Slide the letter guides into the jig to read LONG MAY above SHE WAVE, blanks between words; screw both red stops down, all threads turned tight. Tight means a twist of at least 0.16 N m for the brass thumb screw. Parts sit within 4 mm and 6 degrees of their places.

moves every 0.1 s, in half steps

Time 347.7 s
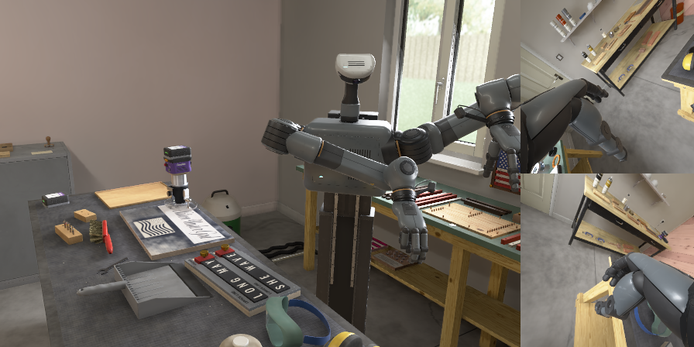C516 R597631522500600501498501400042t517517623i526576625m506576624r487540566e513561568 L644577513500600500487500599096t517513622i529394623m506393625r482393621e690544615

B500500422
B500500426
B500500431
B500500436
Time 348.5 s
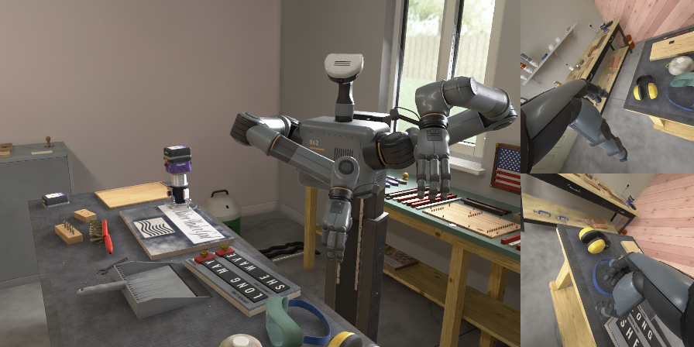C516 R551631524500600501462501408042t517517623i526576625m506576624r487540566e489561599 L591577498500600500523500597096t517513622i529394623m506393625r482393621e670544576

R503498499 B500500467
L503498502 B500500474
B500500482
R502500501 L504500501 B500500490
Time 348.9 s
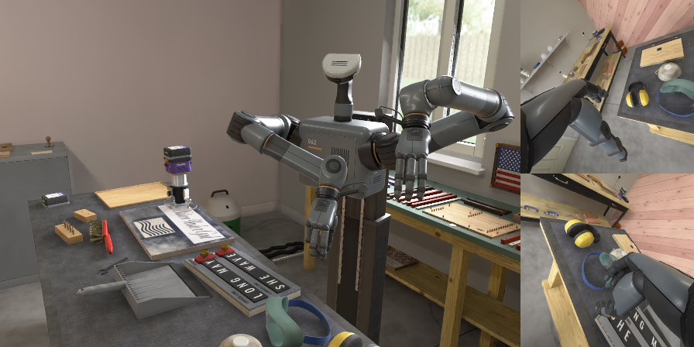C516 R543631526501600501455501411042t517517623i526576625m506576624r487540566e485561606 L581577498500600500530500595096t517513622i529394623m506393625r482393621e664543569

hold
hold
R499496502500496500500 B500500500
R493486503500490500500
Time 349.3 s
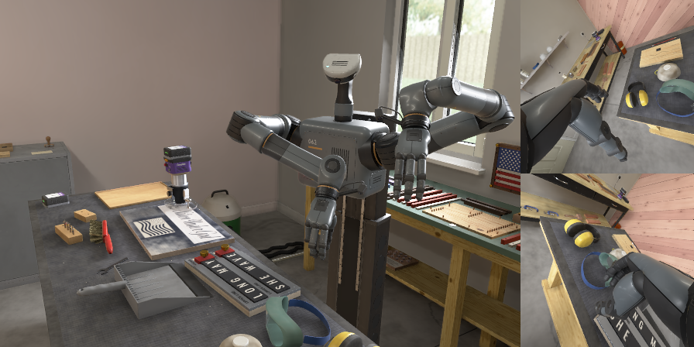C516 R542630526500600501457501410042t517517623i526576625m506576624r487540566e485561607 L581577498500600500530500595096t517513622i529394623m506393625r482393621e664543568

R481464507500474500500
R467440514500454500500
R446420527500432500500
R434412538500416500500e419462600
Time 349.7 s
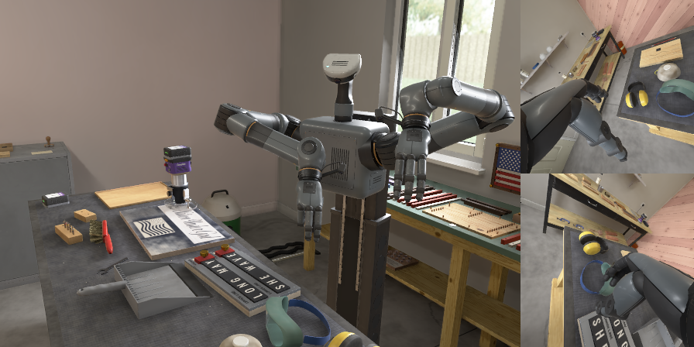C516 R534617530500600501495501400042t517517623i526576625m506576624r487540566e474556617 L581577498500600500530500595096t517513622i529394623m506393625r482393621e664543568

R429428546500416500500e434460603
R428450551501420498500e448476593
R429472553501424498500
R425490558501424498500e455546568
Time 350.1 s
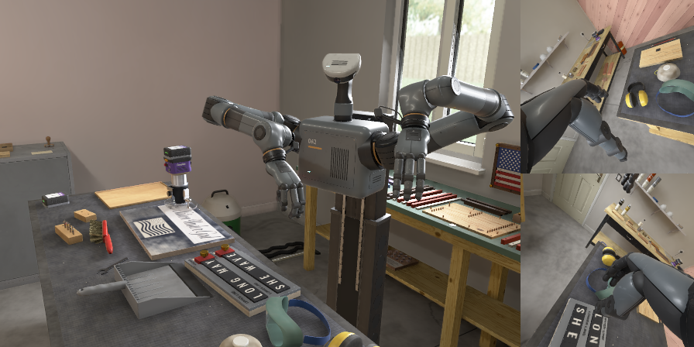C516 R518607541500600499551500414042t517517623i526576625m506576624r487540566e461552637 L581577498500600500530500595096t517513622i529394623m506393625r482393621e664543568

R420506567503424499500e458578556
R412522578503420499500e466582552
R408534588503416499500e476566547
R411542590503414499500e486548536
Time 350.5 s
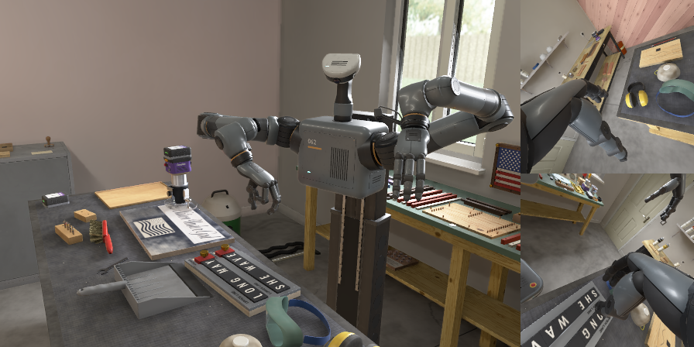C516 R502611555500600499587500450042t517517623i526576625m506576624r487540566e453567650 L580577498500600500530500595096t517513622i529394623m506393625r482393621e664543568

R413548591503416499500e491540532
R417564592503418499500e492538523
R419580593504420501500e496538521
R423596591504426501500e496530521
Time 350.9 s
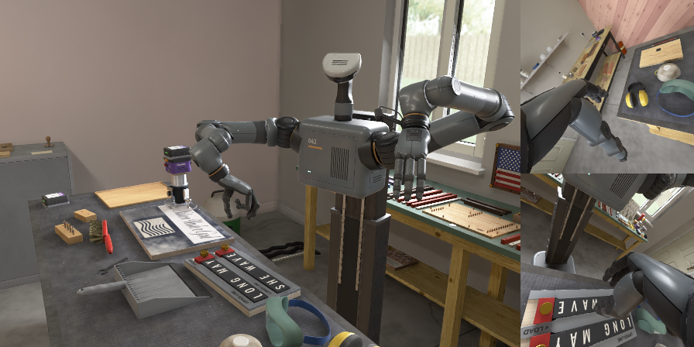C516 R482626577500600499599500515042t517517623i526576625m506576624r487540566e452575656 L581578498500600500530500595096t517513622i529394623m506393625r482393621e664543569

R429608585504432501500e498528518
R445600569502446501500e499526516
R463588552502462501500
R479562532503478502500
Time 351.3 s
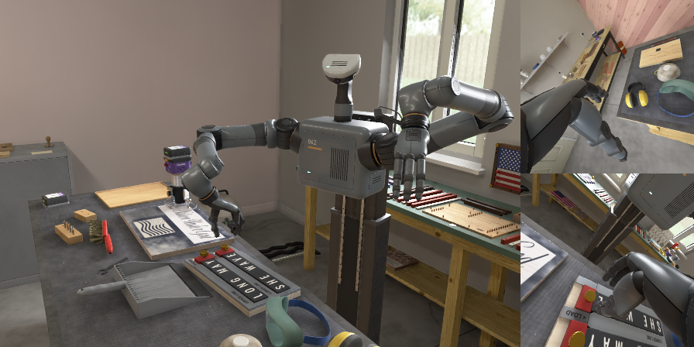C516 R471646590501600499588500548042t517517623i526576625m506576624r487540566e451581661 L581577498500600500530500595096t517513622i529394623m506393625r482393621e664544568

R490538515502490501500
R497518505502496501500
hold
hold
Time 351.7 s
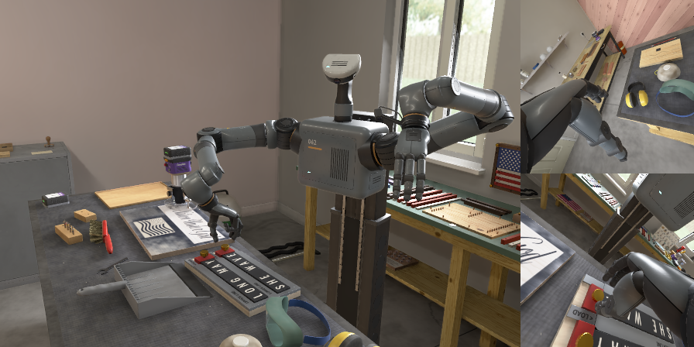C516 R471650591500600500586500551042t517517623i526576625m506576624r487540566e451583660 L581577498500600500530500595096t517513622i529394623m506393625r482393621e664544568

hold
hold
R500506500t500501500i500499500
R500512500t500505500i500497500m500498500r500500499
R500520500t500502500r500500501
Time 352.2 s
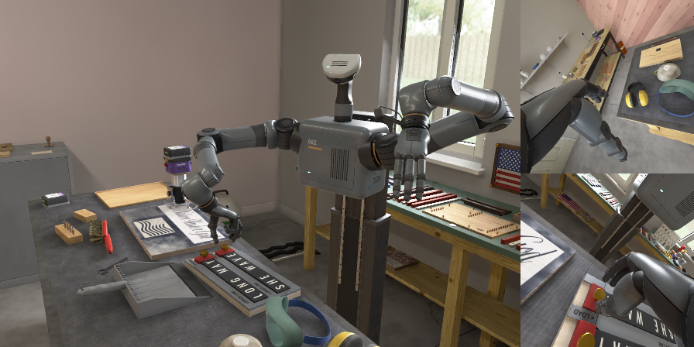C516 R470651591500600500586500551038t517520623i526574625m506575624r487540566e452584660 L581577498500600500530500595096t517513622i529394623m506393625r482393621e664544568

R500524500t500503500r500500501
R502524501t500507499i500496499m500496499r500500498
R500522500t500501500i500499500m500499500r500500499
R500516500500502500500t500498500i500501500r500500501
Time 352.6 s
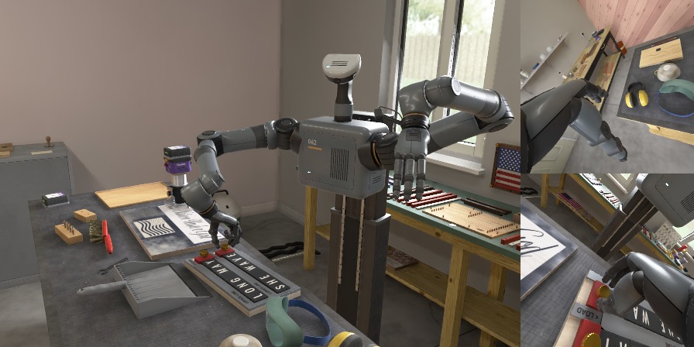C516 R471656591500600500586500550032t517523623i526572624m506572624r487540566e452586659 L581577498500600500530500595096t517513622i529394623m506393625r482393621e664544568

R500510500
Rr500500501
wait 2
Rt500505500i500495500m500495500
Rt500510500i499489500m500490500
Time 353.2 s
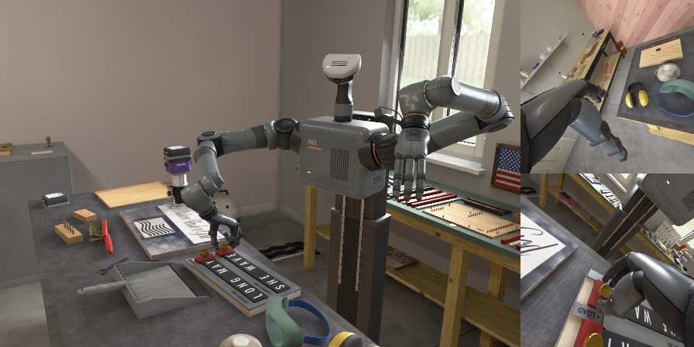C516 R471657591500600500587500550036t517520623i526573625m506572624r487540567e452587659 L581577498500600500530500595096t517513622i529394623m506393625r482393621e664544568

Rt500502500i500499500m500499500r500500499
Rt501506499i500498499m500498499r500500498
Rt500502500i500496500m500496500r500500499
Ri500496500m500496500r500500501
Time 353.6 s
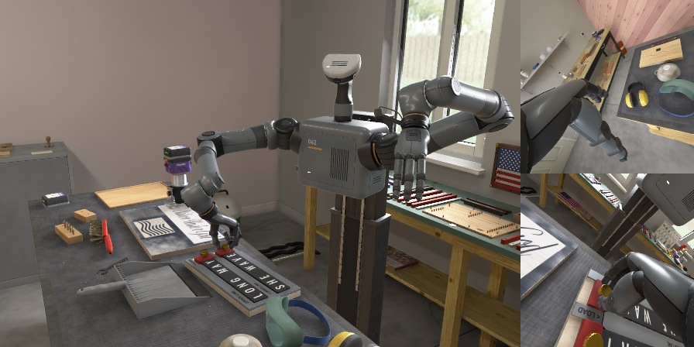C516 R471657591500600500587500550023t517527623i525567624m506567624r487540566e452587659 L581577498500600500530500595096t517513622i529394623m506393625r482393621e664544568

Rt500497501i500499501m500499501r500500501
Rt500503499i500500499m500500499
Rt501509498i500497499m500498499r500500497
Rt501512497i500495498m500495498
R500500500500510500500r500500497
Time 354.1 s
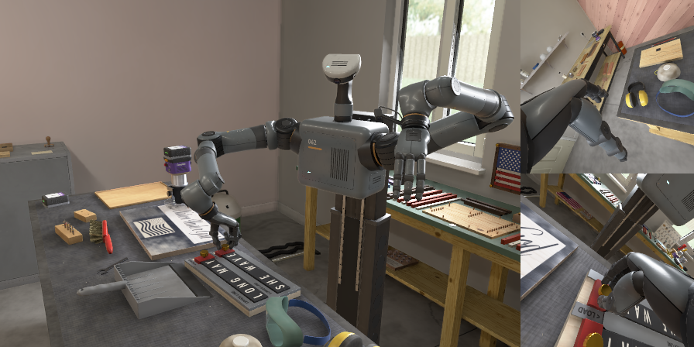C516 R470657591500600500587500550020t517529623i525565624m506565624r487540564e452587659 L581577498500600500530500595096t517513622i529394623m506393625r482393621e664544568

R501500503500528500500t501510497i499494498m500494498r500500497
R501500503500554500500r500500497e496486543
R501500503500578500500r500500497
R502500501500594500500r500500497
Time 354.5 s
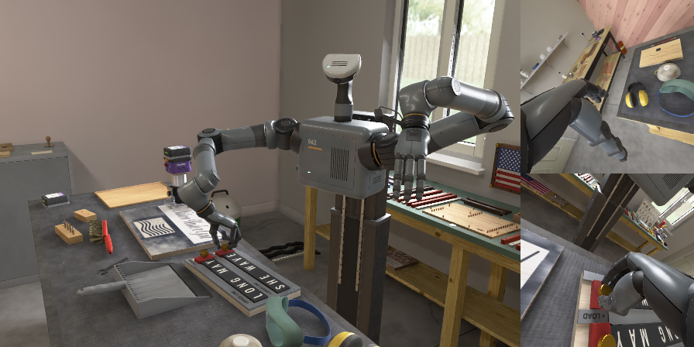C516 R471657591500600500599500515019t517529623i525564624m506564624r487540561e451585667 L581577498500600500530500595096t517513622i529394623m506393625r482393621e664544568

R502500501498600499500
R502500501498600499500t501511498i500495499r500501498e509470580
R502500501500600500500
R502500501500594500500
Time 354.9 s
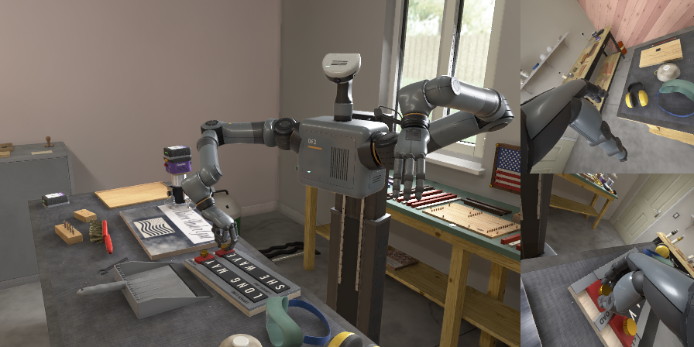C516 R471657591500600501583500444019t517529623i525565624m506564624r487541558e453579684 L581577498500600500530500595096t517513622i529394623m506393625r482393621e664543568

R500502500499584502500r500501499
R500502500499580502500
R500502500497574501500
R500502500498570499500
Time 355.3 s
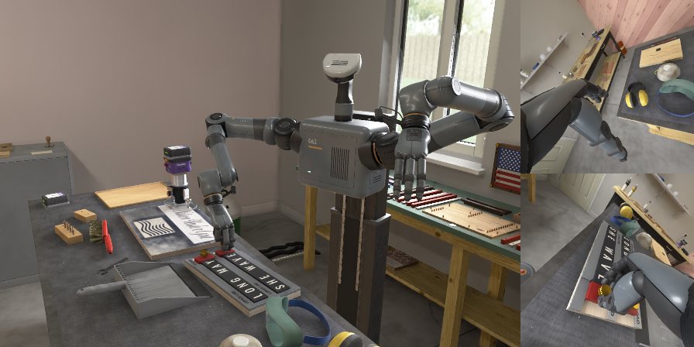C516 R471657591500600501543501410019t517529623i525565624m506564624r487542557e456575695 L581577498500600500530500595096t517513622i529394623m506393625r482393621e664543568

R502502501498568499500
R501502498499572502500
R501502498499578502500
R501502498499584502500
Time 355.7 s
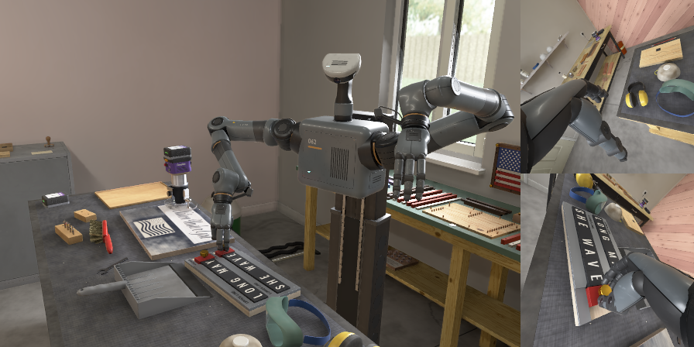C516 R472657591501600501486501401019t516529623i525565624m506564624r487542557e458581699 L581577498500600500530500595096t517513622i529394623m506393625r482393621e664543568

R501502498500594500500
R499502497500600500500
R499502497499600502500
R499502497501600503500
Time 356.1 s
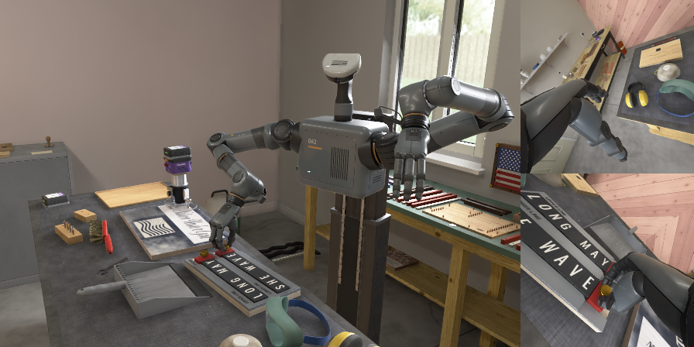C516 R472657591501600500425501434019t516529623i525564624m506564624r487542557e458597692 L581577498500600500530500595096t517513622i529394623m506393625r482393621e664543568

R498502499502600501500e507584411
R498502499502586501500
R498502499502564501500
R498500499502540501500
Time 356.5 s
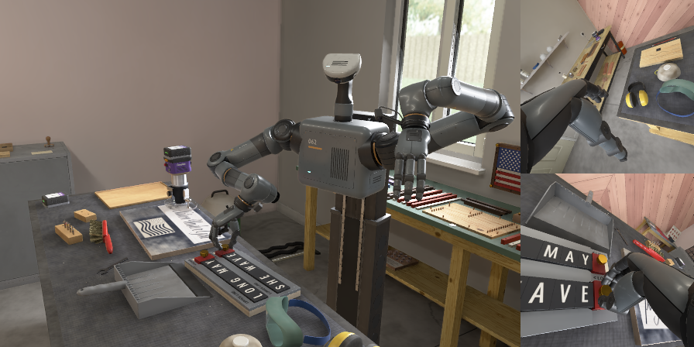C516 R471657590501600499401501490019t516529623i525564624m506564624r487542557e460612677 L581577498500600500530500595096t517513622i529394623m506393625r482393621e664543568

R500502500503518499500t503511497r500501499
hold
R500500500502500501500
hold
